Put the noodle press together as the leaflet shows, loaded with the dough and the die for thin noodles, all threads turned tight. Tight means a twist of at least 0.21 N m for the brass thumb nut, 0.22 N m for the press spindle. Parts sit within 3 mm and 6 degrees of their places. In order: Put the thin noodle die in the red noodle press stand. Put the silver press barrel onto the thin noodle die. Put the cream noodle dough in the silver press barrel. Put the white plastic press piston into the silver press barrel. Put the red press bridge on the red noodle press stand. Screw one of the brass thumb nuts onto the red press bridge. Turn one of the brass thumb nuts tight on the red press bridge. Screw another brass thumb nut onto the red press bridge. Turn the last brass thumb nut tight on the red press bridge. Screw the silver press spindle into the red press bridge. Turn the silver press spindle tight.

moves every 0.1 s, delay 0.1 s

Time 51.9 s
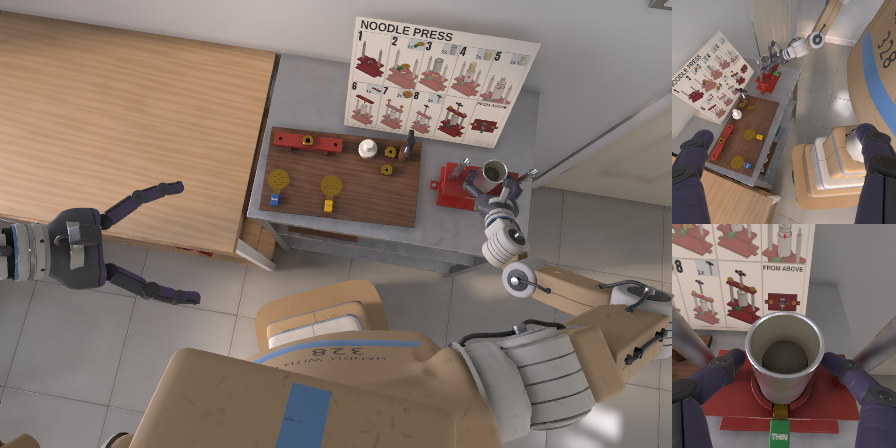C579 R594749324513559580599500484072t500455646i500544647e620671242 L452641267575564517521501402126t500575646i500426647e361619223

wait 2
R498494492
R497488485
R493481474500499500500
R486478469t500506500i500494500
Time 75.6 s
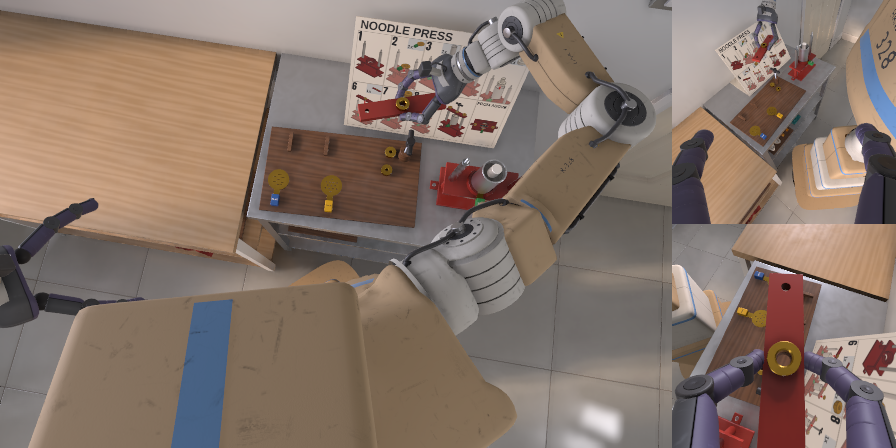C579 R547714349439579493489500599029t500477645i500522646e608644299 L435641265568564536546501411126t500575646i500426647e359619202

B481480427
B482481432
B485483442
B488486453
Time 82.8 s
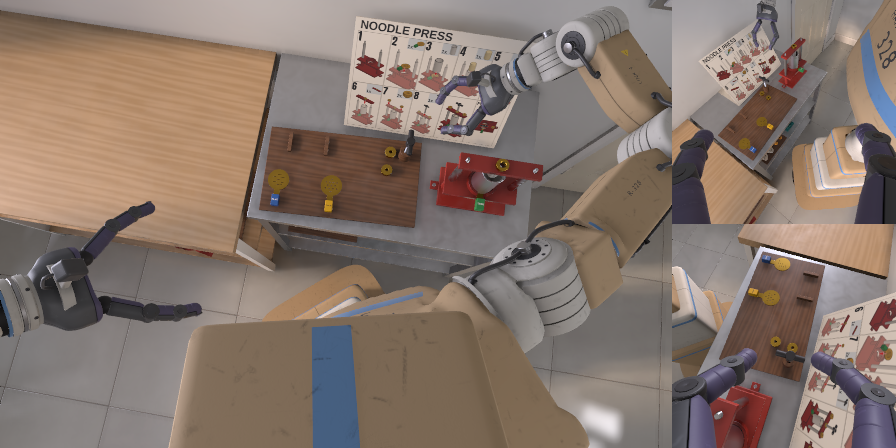C579 R559712346439579493489500599049t500467646i500533646e617643300 L448641262567564536547501412126t500575646i500426647e372619194

hold
R493508496512484497500t500502499i500498500
R487518494523469495500t500507499i500491499
R483522493528460494500t500504499i500495499
R483522493527459493500t500499500i500501500
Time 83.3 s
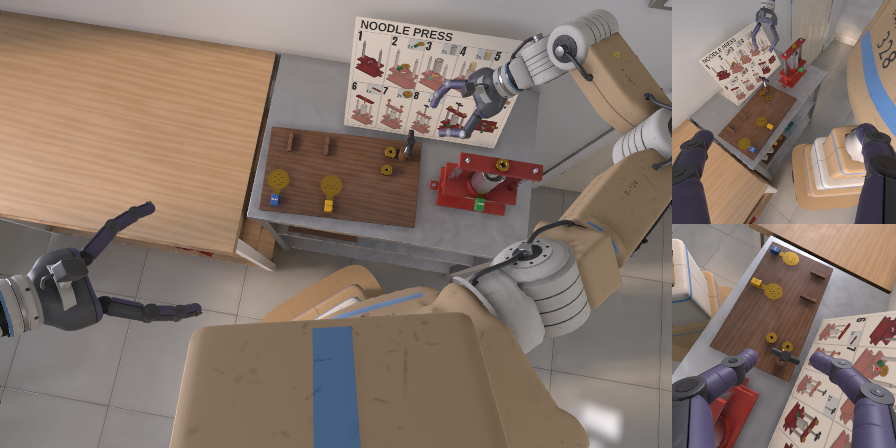C579 R556717345445583493461482590041t500471645i500528646e615646301 L448641262567564536547501412126t500575646i500426647e372619194

R483522493526458493500i500504501
R483523493524458493500
R483523493523456492500
R484523493522456492500
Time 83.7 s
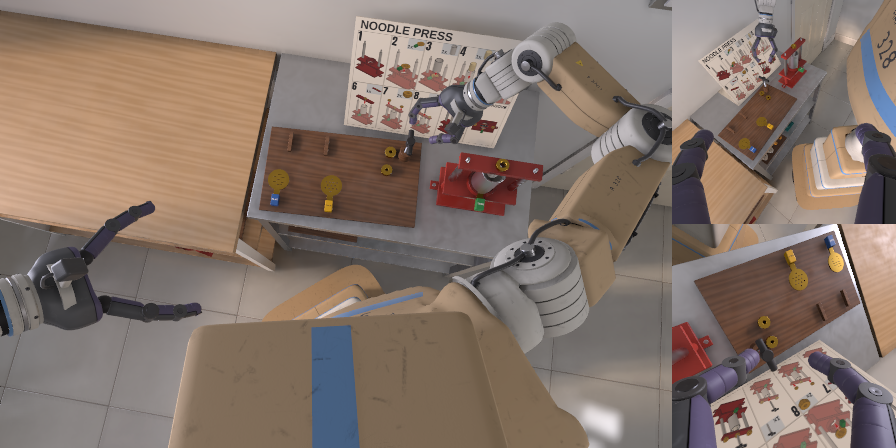C579 R549728342456590494417462542045t500469646i500531646e609652305 L448641262567564536547501412126t500575646i500426647e372619194

R485523494520455492500
R486524494518455492500
R486524495517454492500
R487525495515453492500
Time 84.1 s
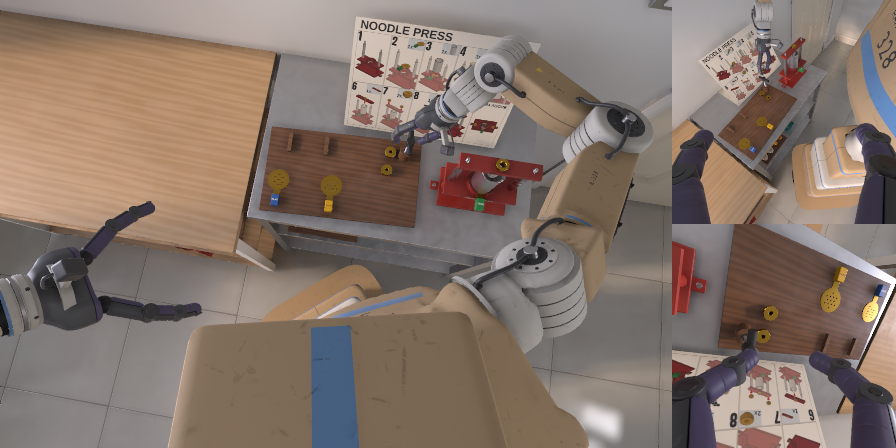C579 R543738340470595496409470473046t500469646i500531647e601658309 L448641262567564536547501412126t500575646i500426647e372619194

R489526495513453491500
R490526495512452491500
R491526496510452491500
R491526496509452491500
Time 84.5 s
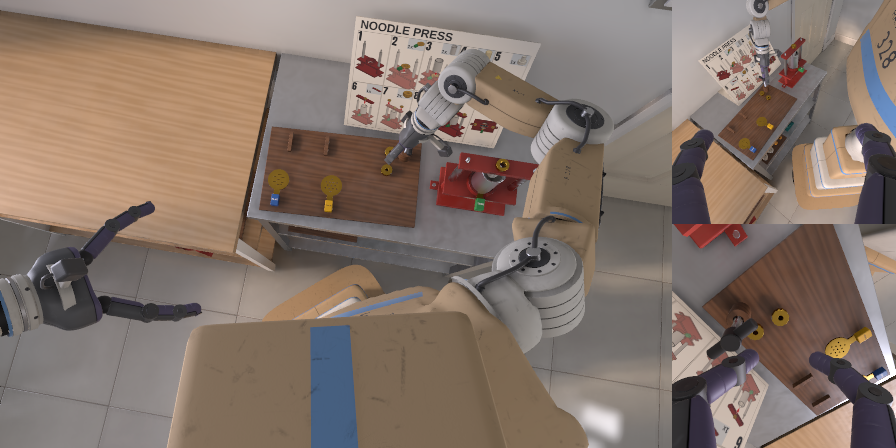C579 R539750339483599497446488417046t500469646i500531647e590663313 L448641262567564536547501412126t500575646i500426647e372619194

R493527496507453491500
R493528496506453491500
R494528497504463493500
R495527497502475495500
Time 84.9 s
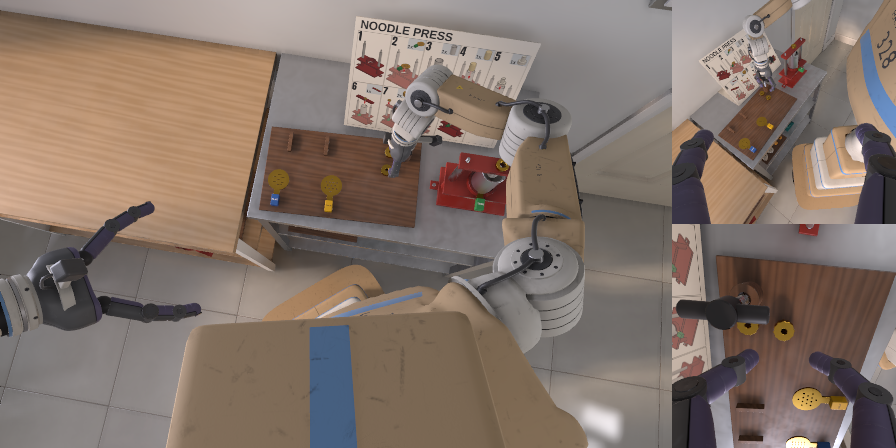C579 R536762338497600499508500400046t500469646i500531647e578667314 L448641262567564536547501412126t500575646i500426647e372619194

R498518498501487497500
R499506498501495499500
R500499499
hold
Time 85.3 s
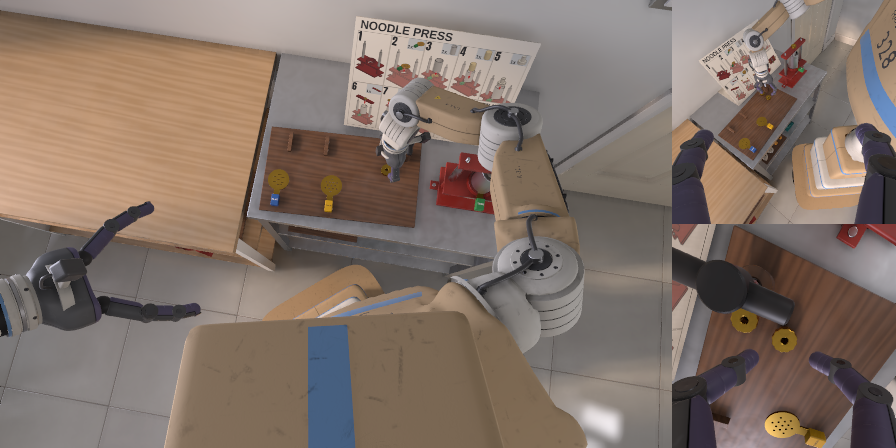C579 R535768338500600500525500403046t500469646i500531647e574669314 L448641262567564536547501411126t500575646i500426647e372619194

R501501499
R501513499
R502525498
R502526498
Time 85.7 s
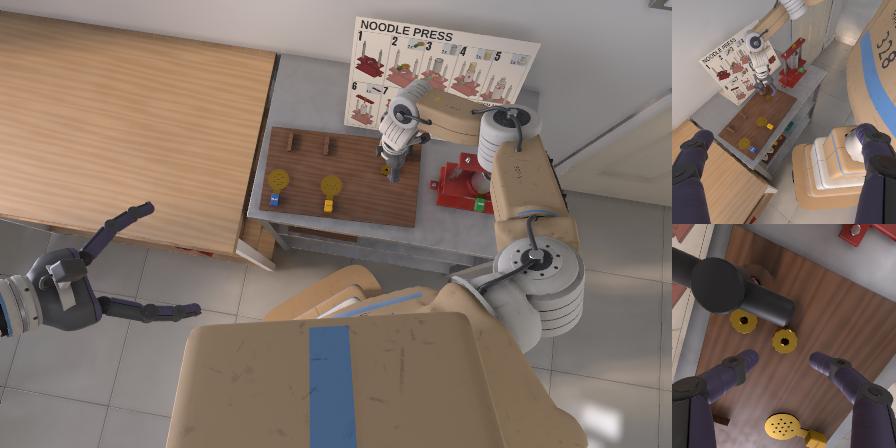C579 R536772338500600500525500403046t500469646i500531647e571671313 L448641261567564536547501412126t500575646i500426647e372619194

R501519499
R501511499
hold
hold
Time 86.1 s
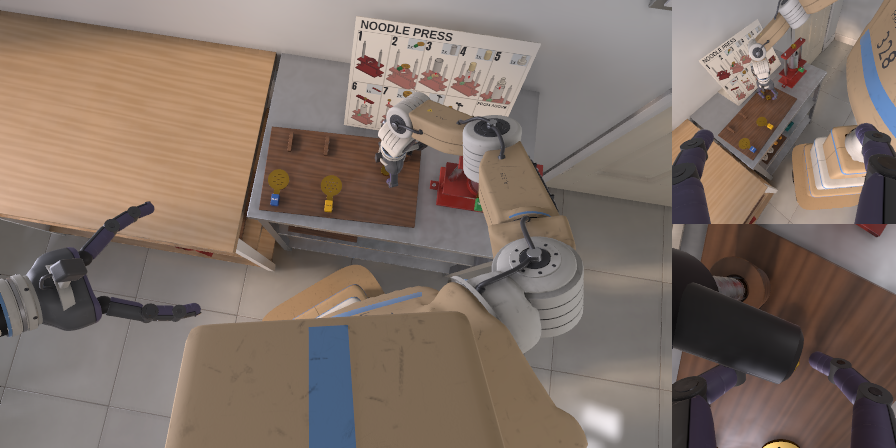C579 R536780338500600500525500403046t500469646i500531647e568674311 L448641262567564536547501412126t500575646i500426647e372619194

Rt500504500i500495500
hold
Rt500504500i500495500
Rt500504500i500495500
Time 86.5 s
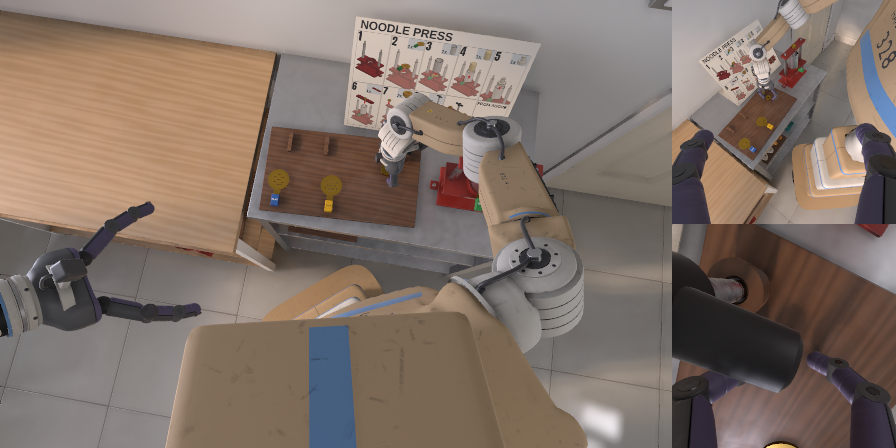C579 R536780338500600500525500403038t500472646i500527646e568674311 L448641262567564536547501411126t500575646i500426647e372619194

Rt500504500i500495500
Rt500504500i500495500
Rt500504500i500495500
Rt500504500i500495500
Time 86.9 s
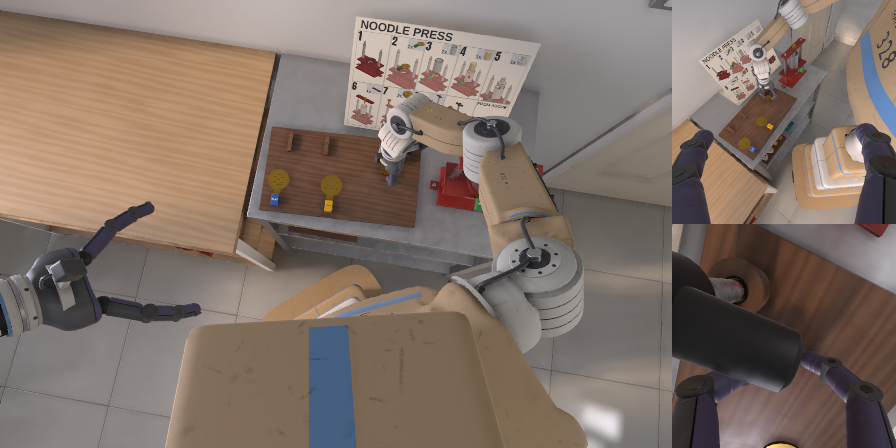C579 R536780338500600500525500403028t500477646i500522647e568674311 L448641262567564536547501411126t500575646i500426647e372619194

Rt500499500i500499500
Rt500509497i500485494
Rt500520492i500471486
Rt500527488i500462479
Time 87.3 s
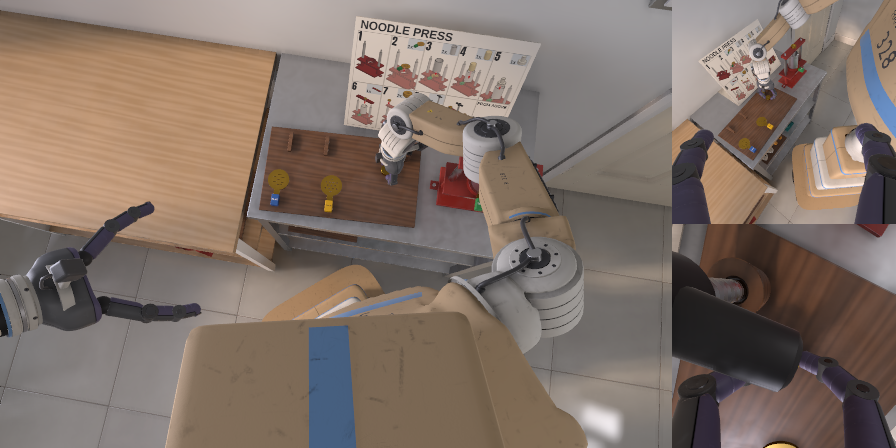C579 R536780338500600500525500403023t500479645i500519646e568674311 L448641262567564536547501411126t500575646i500426647e372619194

Ri500464480
Rt500527488i500463480
Rt500527487
hold
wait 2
